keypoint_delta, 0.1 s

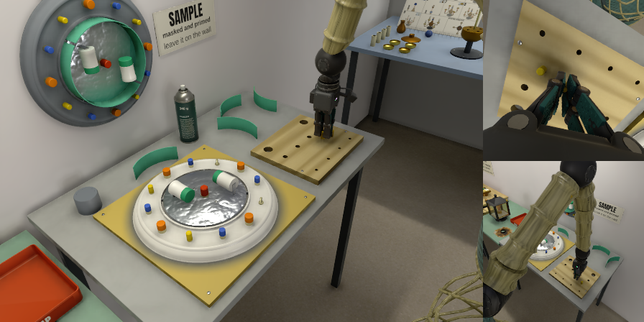R 241 651 1039, 1 100 -1, -52 -1 -86, 6. Base. Camera 691, -2 59 81, 100 3 0

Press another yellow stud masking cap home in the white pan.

R486471477497499496503499506 B500500500
